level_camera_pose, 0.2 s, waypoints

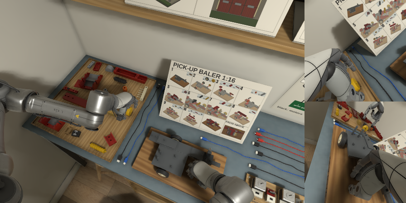R 161 815 145, 1 100 0, -58 1 81, 18, tips 16 33 133, 24 66 134, 6 69 134, -11 71 131. L -123 751 431, 3 100 -3, -57 -1 -82, 40, tips 12 -12 134, 16 -89 136, 7 -47 80, -11 -43 71. Base. Camera 852, -2 84 54, 100 2 0
R540704286501600500442501581018t500500500i500500500m500500500r500500500 L469688358503600497443499418040t500500500i500500500m500500500r500500500 B500500500

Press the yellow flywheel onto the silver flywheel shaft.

R540708286500600500442500581020t500500501i501504501m500501501 L464692367500600499459499409040t500501500r500500501
